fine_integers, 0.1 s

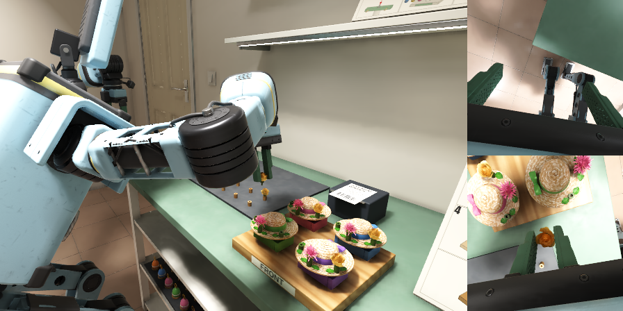R 407 -467 150, -7 -25 -97, -97 24 1, 24. L 366 215 205, 0 0 -100, 0 -100 0, 110. Base. Camera -104 -849 407, 69 65 -31, 68 -73 0
40684,-46677,15015,18049,-22966,2315,2405,36584,21468,20515,31399,-6,5,11000,0,0,0

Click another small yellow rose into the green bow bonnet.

39104,-48982,15012,17978,-22905,2348,34,36597,21478,20515,31408,-5,5,11000,3,4,4
